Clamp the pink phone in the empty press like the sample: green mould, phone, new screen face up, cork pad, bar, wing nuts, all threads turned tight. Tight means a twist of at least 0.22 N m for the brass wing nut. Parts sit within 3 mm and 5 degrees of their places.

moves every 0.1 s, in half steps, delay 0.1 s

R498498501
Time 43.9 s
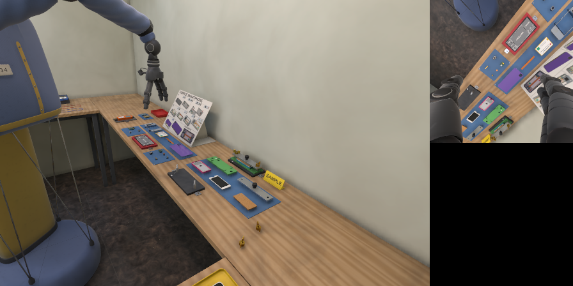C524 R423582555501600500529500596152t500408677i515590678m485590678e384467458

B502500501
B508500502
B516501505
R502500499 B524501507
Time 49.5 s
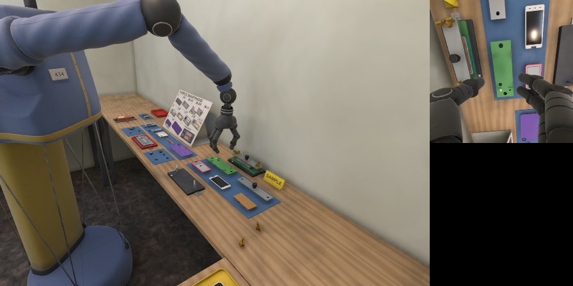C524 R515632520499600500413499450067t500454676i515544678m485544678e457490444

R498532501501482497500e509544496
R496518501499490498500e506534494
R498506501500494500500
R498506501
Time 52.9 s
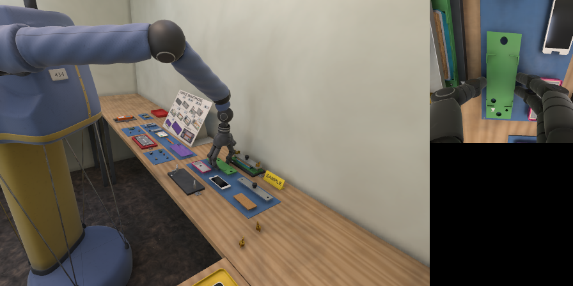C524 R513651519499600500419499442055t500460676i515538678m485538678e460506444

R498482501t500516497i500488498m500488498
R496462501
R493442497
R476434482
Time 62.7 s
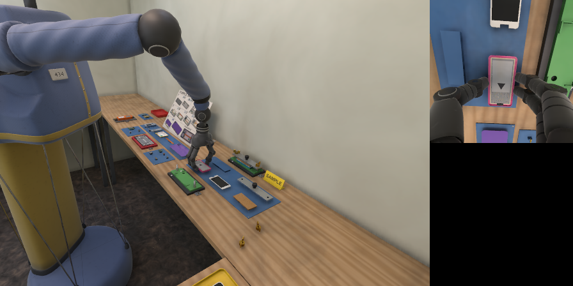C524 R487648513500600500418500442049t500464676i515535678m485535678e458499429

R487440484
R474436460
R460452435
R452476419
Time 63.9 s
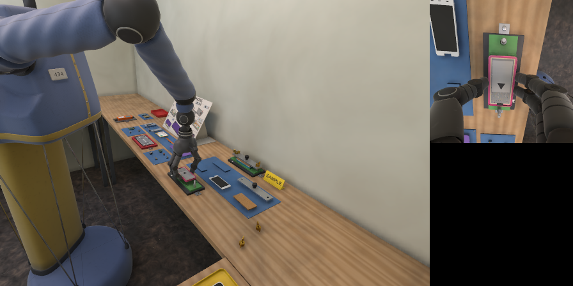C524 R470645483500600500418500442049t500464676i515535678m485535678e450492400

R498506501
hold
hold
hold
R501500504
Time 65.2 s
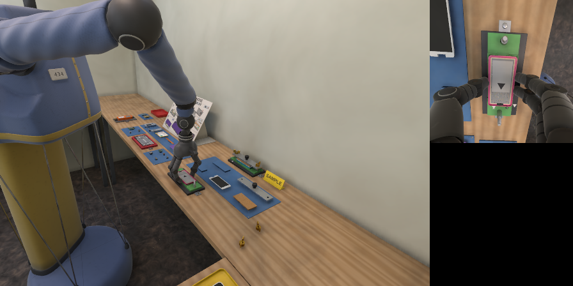C524 R471648483500600500418500442050t500463677i515536678m485536678e451495401

R499498503t500506499i500495499m500495499
Rt500499500i500499500m500499500
Rt500498500i500502500m500502500
Rt500498500i500503500m500503500
Rt500497500i500504500m500504500
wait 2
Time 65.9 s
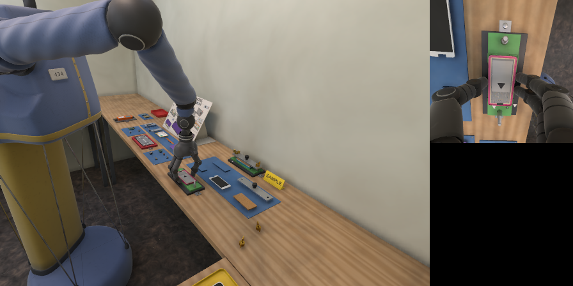C524 R471648483500600500418500442057t500460677i515539678m485539678e451495401

Rt500499500
R498492501t500499500
R498482501
R499468503
R498454504e491466497
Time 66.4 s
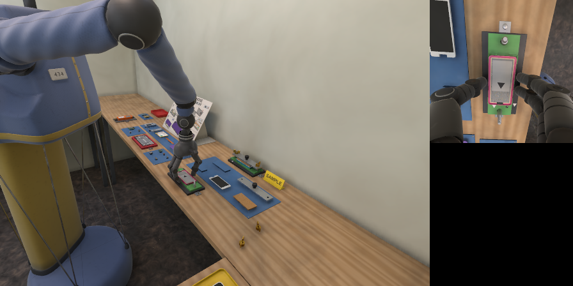C524 R471646483500600500418500442059t500458677i515540678m485540678e451493400

R497450502
R498456501
R499472503
R499486503
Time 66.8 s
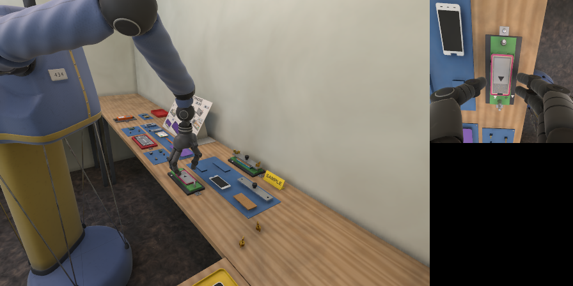C524 R470637483500600500418500442059t500458677i515540678m485540678e449486399

hold
hold
R498498501
Rt500497501i500503501m500503501
Rt500486504i500515504m500515504
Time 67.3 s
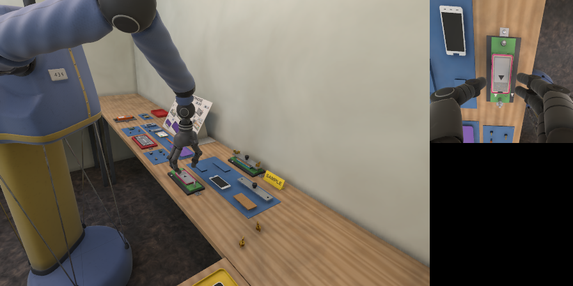C524 R471636483500600500418500442060t500458677i515540678m485541678e448486399

Rt500467504i500527503m500527503
Rt500457500i500540500m500540500
Ri500536497m500536497
Rt500484496i500523496m500523496
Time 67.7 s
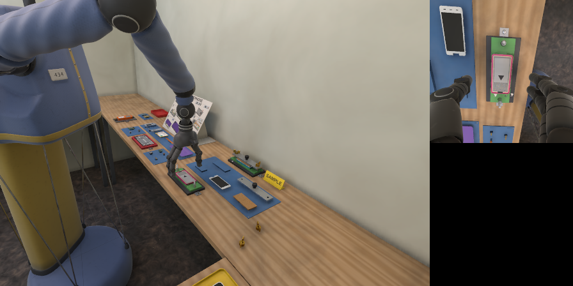C524 R471636483500600500418500442134t500419681i515575682m485575682e448486399

Rt500492496
hold
Rt500498499
R506498501t500509500i500492500m500492500
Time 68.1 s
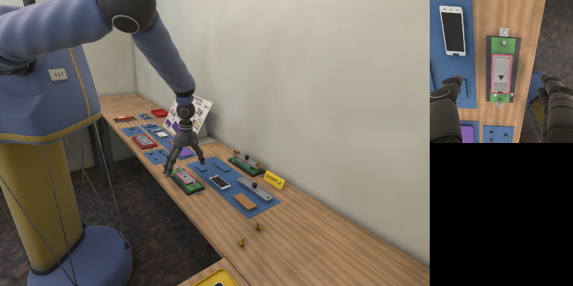C524 R471636483500600500418500442152t500408676i515590678m485591678e448486399

R517498501t500514501i500488500m500488500
R533498500t500512500i500489500m500489500
R547498498t500509499i500490499m500490499
R557498499t500506500i500489500m500489500
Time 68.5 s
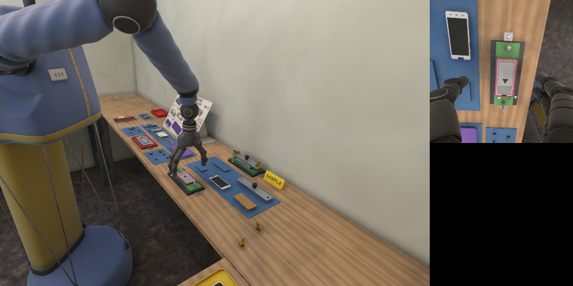C524 R477636483500600500418500442131t500423677i515576678m485576678e449487400

R565496498t500505500i500489500m500489500e506504513
R570496497t500506500i500488500m500489500e508504519
R569496496t500507500i500489500m500489500
R569500496t500507500i500489500m500489500
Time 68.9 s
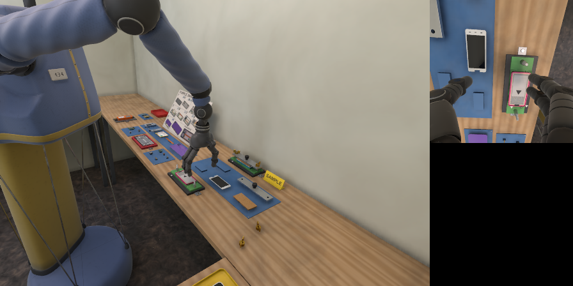C524 R492636482500600500418499442108t500431677i515561678m485562678e450487404

R569502496t500508500i500488500m500489500
R567506497t500508500i500488500m500488500
R559514499t500509500i500488495m500488496
R545520499t500509500i500488489m500488490
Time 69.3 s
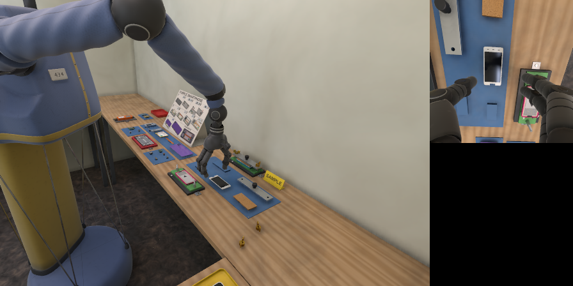C524 R506638481499600500418499442084t500440677i515547677m485547677e453491408

R528524499t500509500i500487483m500487483
R513522501t500509499i500496493m500495492e507540496
R504516502t500511492i500497493m500497493e505540490
R498510501t500512486m500498496e503532491
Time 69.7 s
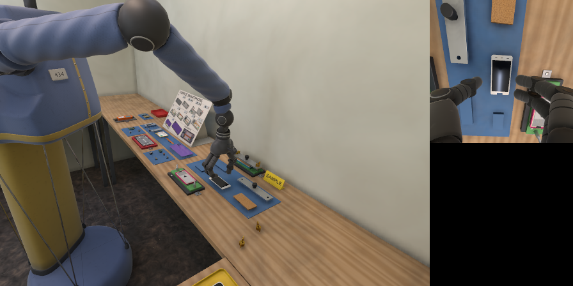C524 R510643480499600500418499442060t500453675i515536664m485536664e454498408

R498506501t500511484
Rt500509496i500497498m500497498
R499500503t500498503i500500499m500500499
Rt500500498i500501500m500501500
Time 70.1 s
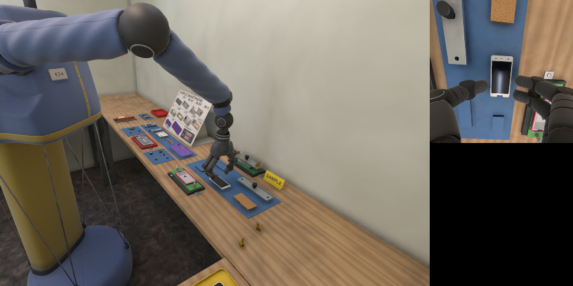C524 R510644480500600500418500442046t500464664i515533660m485533660e454500408

Rt500502498i500499500m500499500
Rt500507498i500495499m500495499
R497506502t500500497i500501500m500501500
R497522502
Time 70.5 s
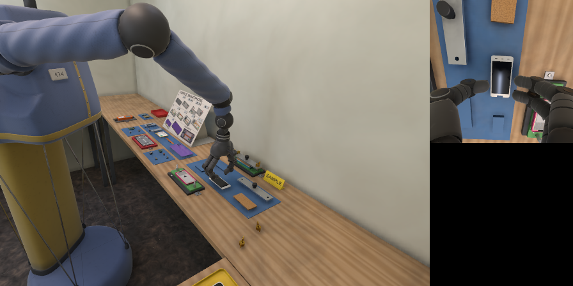C524 R510645480500600500418500442041t500467661i515531659m485531659e454500408

R497534502i500503501
R499536503t500499499
R499530503
R497520502
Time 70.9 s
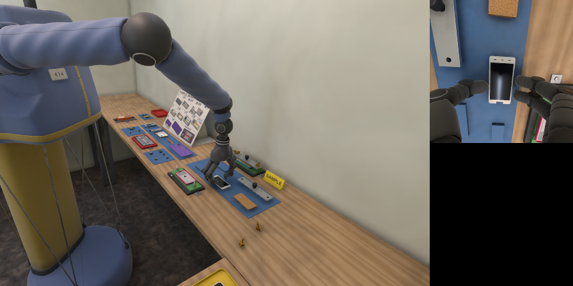C524 R510653480500600500418499442047t500464659i515534660m485534660e455506409

R497510502
hold
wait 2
Rt500504500i500495500m500495500
hold
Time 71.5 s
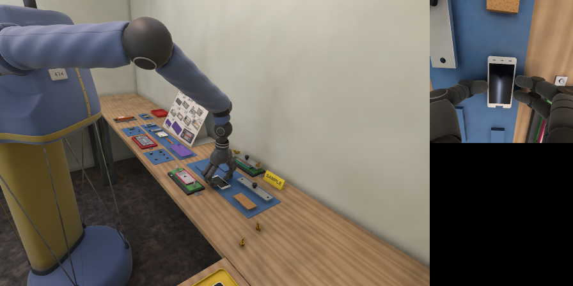C524 R510654481500600500418500442047t500465658i515534660m485534660e455507409

Ri500495500
Ri500499500m500500501
Rt500504499i500498499m500499499
Rt500505498i500497499m500497499
R498492501
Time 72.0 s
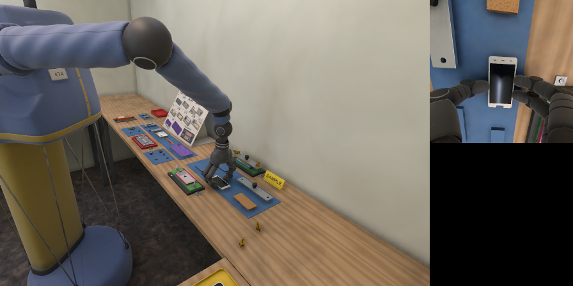C524 R510654481500600500418500442042t500467659i515531660m485531660e455507409

R498482501t500505498
R497464502
R492444503
R472436504
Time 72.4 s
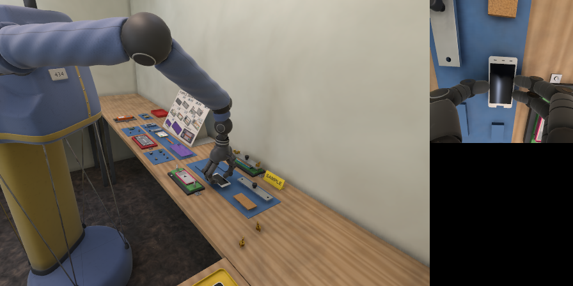C524 R509648480500600500418500442042t500467659i515531661m485532660e454502408

R439442506e485458474
R410462509e485468469
R395482511e486482468
R390496510e490494473
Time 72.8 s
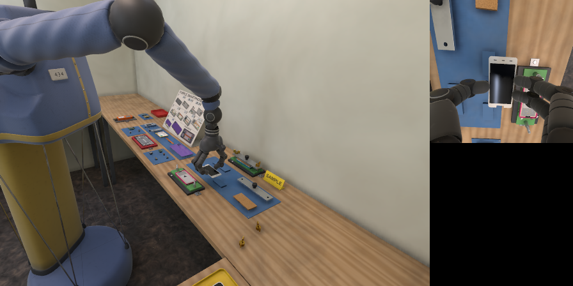C524 R493639482501600500418501442042t500467659i515531661m485532660e451494401

R388502511e492502477
R402510511e495510482
R424526509e501522490
R451532506
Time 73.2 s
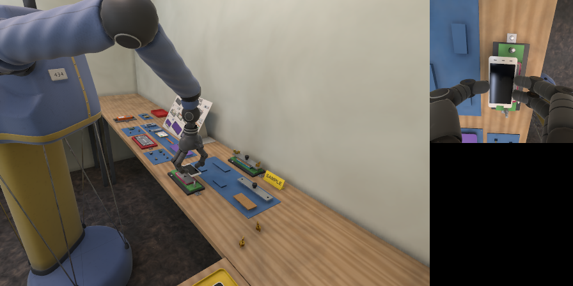C524 R473642483501600500418501442042t500467659i515531661m485532660e450495397

R476528504
R492518503
R498512501
R498506501
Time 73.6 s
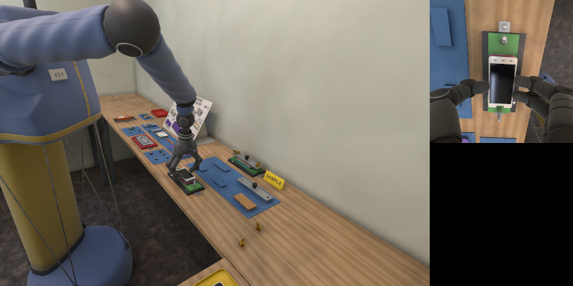C524 R470647483500600500418500442042t500467659i515531661m485532660e451499397

hold
R499498503
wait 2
R499502503
R501506502
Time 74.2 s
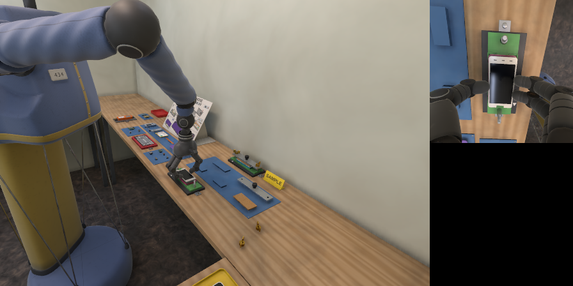C524 R470647483500600500418500442042t500467659i515531661m485532660e451500397

R501508502
R499508503
hold
hold
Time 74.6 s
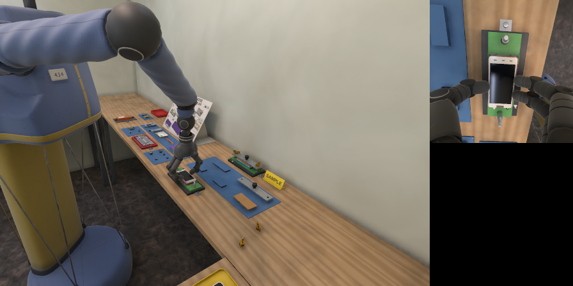C524 R471649483500600500418500442042t500467659i515532660m485532660e451501398

hold
R498498501
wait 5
Rt500502499i500498499m500498499
R498498501t500499500i500499500m500499500
Rt500498500i500502500m500502500
Rt500498500i500503500m500503500
Rm500502500
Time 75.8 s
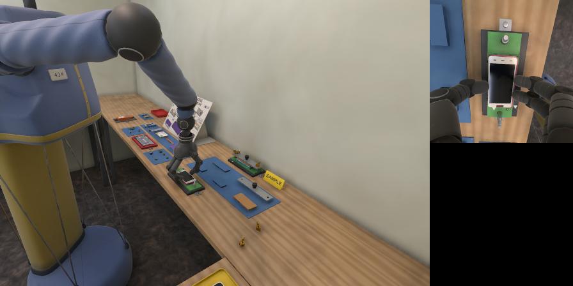C524 R471649483500600500418500442045t500465659i515532660m485533660e451501398

Rm500501500
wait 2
R498494501t500504500i500495500m500495500
R498490501
Rt500504500i500495500m500495500
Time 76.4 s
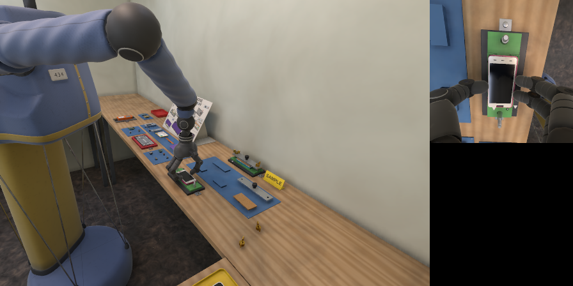C524 R471649483500600500418500442042t500467659i515532660m485531660e451500397

Rt500505500i500495500m500495500
R499498503i500495500m500495500
Rt500504500i500495500m500495500
Rt500503500i500495500m500495500
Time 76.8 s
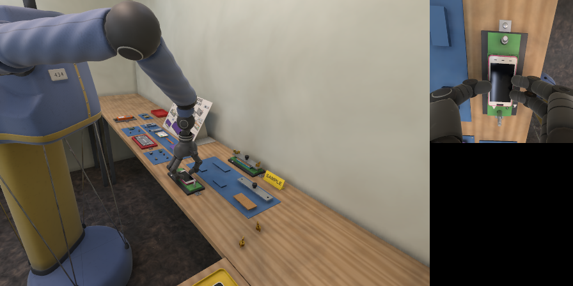C524 R471648483500600500418500442031t500472659i515526660m485525660e451500397

Rt500503500i500495500m500495500
Rt500503500i500495500m500495500
Rt500504500i500495500m500495500
Rt500504500i500495500m500495500
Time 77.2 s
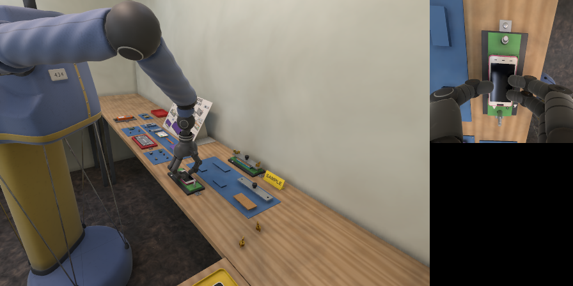C524 R471648483500600500418500442022t500476659i515520660m485519660e451500397

Rt500504500i500495500m500495500
Rt500504500i500495500m500495500
Rt500505499i500495500m500495500
Rt500505499i500495500m500495500
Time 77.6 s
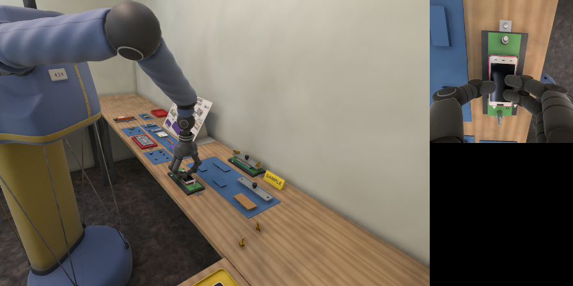C524 R471648483500600500418500442011t500480659i515514660m485513660e451500397

Rt500505500i500495500m500495500
R498504501t500504500i500495500m500495500
R498508501t500504500m500497500
Rt500505500
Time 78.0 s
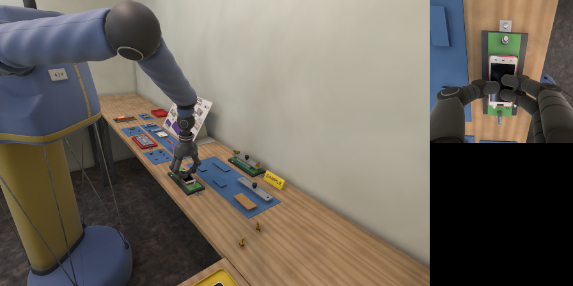C524 R471649483500600500418500442000t500486659i515509660m485508660e451501397

R498502504
Rt500501499i500498499m500499499
R497502502t500503498i500496498m500496498
Rt500506496i500494497m500494497
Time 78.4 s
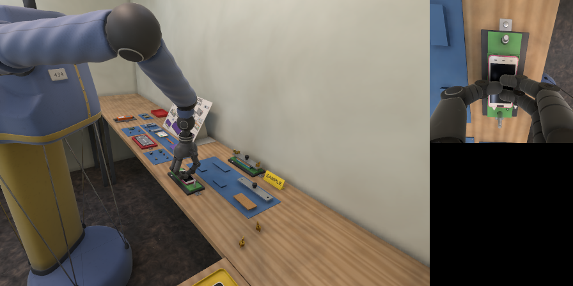C524 R471649483500600500418500442000t500490658i515506659m485506659e451501398

R496500501t500507496i500494497m500494497
hold
R497498502t500505497i500496498
R497492502i500497498m500497498
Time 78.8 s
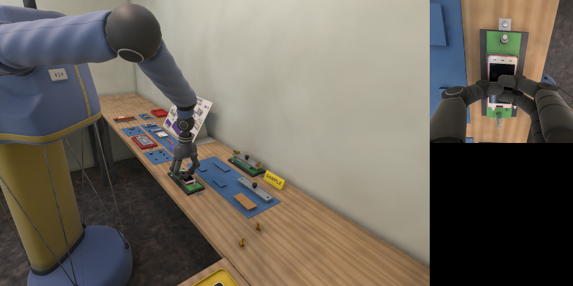C524 R470650483500600500418500442000t500492657i515503658m485503658e451501397

R497488502
R498488501
hold
hold
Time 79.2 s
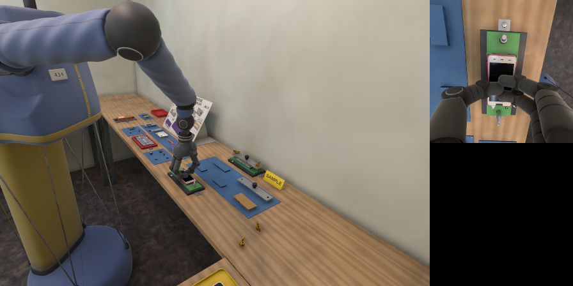C524 R470648483500600500418500442000t500492657i515504658m485504658e451500397

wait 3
Rt500503498i500497499m500497499
Rt500501500i500500501m500500501
Rt500498501i500502501m500502501
hold
hold
R499476503
R506454498t500495501i500506501m500505501e492466495
R531444485t500485502i500512500m500512500
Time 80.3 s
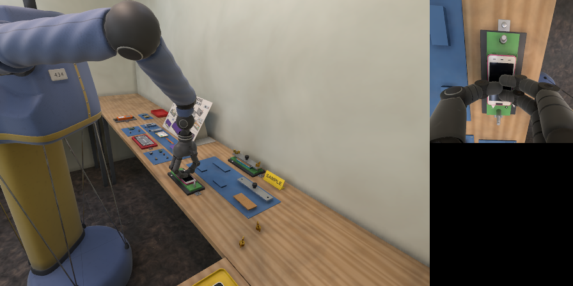C524 R470645483500600500418500442000t500490658i515506659m485506659e450497397

R554452469t500478502i500525501m500525501
R577470457t500481501i500521500m500521500
R590488451501502502500i500515500m500515500
R591498450t500495500e497502492
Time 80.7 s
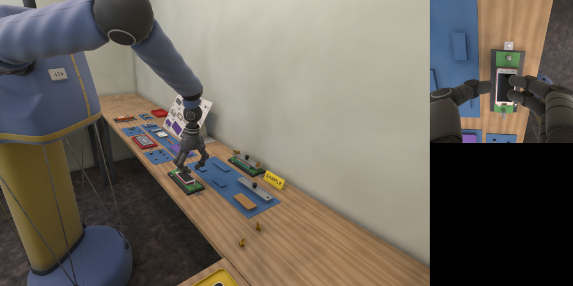C524 R483638476500600500418500442038t500468660i515529660m485528660e448493392

R589498449e499506496
R591494450499502498500e502508499
R589496449t500501499e504512502
R590496448e505512508
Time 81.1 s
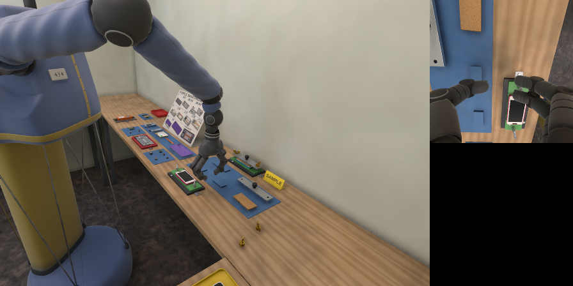C524 R503638465499600500418499443045t500465660i515533660m485532660e448493392

R590498448498502497500e507522507
R591498450e509542503
R588500452501502497500e513546508
R579512456e515544519
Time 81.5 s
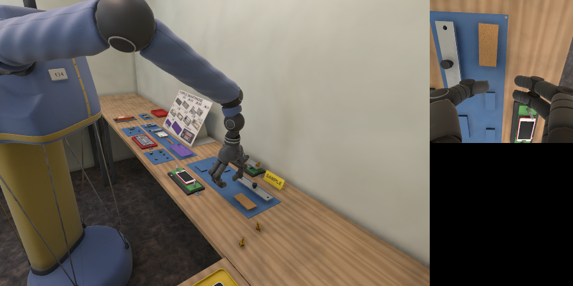C524 R522638454499600500417499444044t500466659i515533660m485532660e449499393

R569518462e516536528
R541524478e514534525
R520522490
R504518499
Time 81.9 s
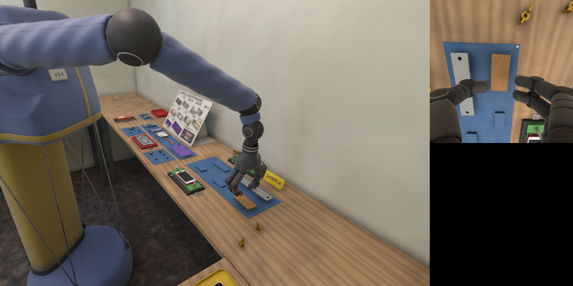C524 R535643447499600501417499445044t500466659i515533660m485532660e452505397

R498512501
hold
hold
hold
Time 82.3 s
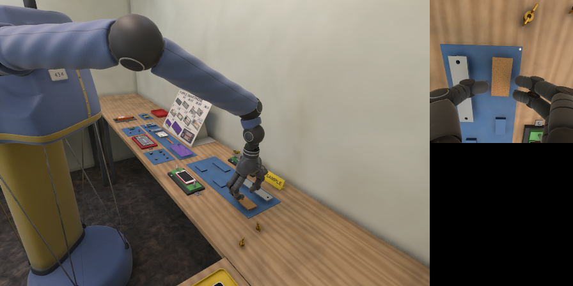C524 R535645446500600500417500445044t500466659i515533660m485532660e452506397

R498512501
R498528501499502498500
R498536501e506546506
R499530503e503550498
